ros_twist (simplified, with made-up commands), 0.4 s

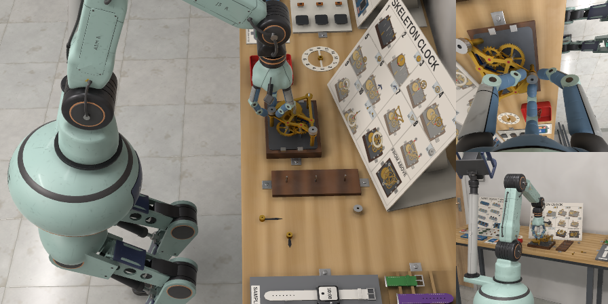R 383 -4 84, 0 0 -100, -78 62 0, 23, tips 0 -19 147, 17 9 147, -17 10 147. Base. Camera 302 -1231 1315, -2 66 -75, 100 -2 -4

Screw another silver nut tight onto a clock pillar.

twist: {linear: {x: 0.000, y: 0.000, z: 0.000}, angular: {x: 0.00, y: 0.00, z: 0.88}}
gripper: {position: 0.001}
thumb: {thumb_x: 0.000, thumb_y: 0.010, thumb_z: -0.001}
index: {index_x: -0.006, index_y: -0.001, index_z: 0.000}
middle: {middle_x: 0.002, middle_y: -0.001, middle_z: 0.000}
cmd_vel: {linear: {x: 0.000, y: 0.000}, angular: {z: 0.000}}
